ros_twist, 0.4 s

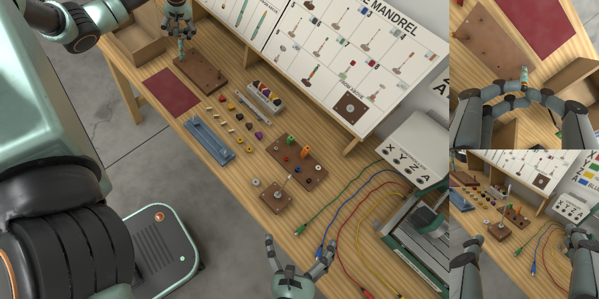R 408 -351 192, 75 55 -36, 66 -65 39, 126, tips 0 -75 146, 12 74 147, -12 74 147. L 512 429 141, 0 4 -100, -81 58 3, 0, tips 0 10 131, 12 -12 132, -12 3 127. Base. Camera 170 -336 927, 27 35 -90, 84 -54 4

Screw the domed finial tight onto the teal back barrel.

right_twist: {linear: {x: 0.000, y: 0.000, z: 0.000}, angular: {x: 0.00, y: 0.00, z: 0.00}}
right_gripper: {position: 0.126}
right_thumb: {thumb_x: 0.000, thumb_y: 0.000, thumb_z: 0.000}
right_index: {index_x: 0.000, index_y: 0.000, index_z: 0.000}
right_middle: {middle_x: 0.000, middle_y: 0.000, middle_z: 0.000}
left_twist: {linear: {x: 0.000, y: 0.000, z: 0.000}, angular: {x: 0.00, y: 0.00, z: 0.00}}
left_gripper: {position: 0.008}
left_thumb: {thumb_x: 0.000, thumb_y: 0.026, thumb_z: 0.008}
left_index: {index_x: 0.000, index_y: -0.028, index_z: 0.008}
left_middle: {middle_x: 0.000, middle_y: -0.017, middle_z: 0.003}
cmd_vel: {linear: {x: 0.000, y: 0.000}, angular: {z: 0.000}}
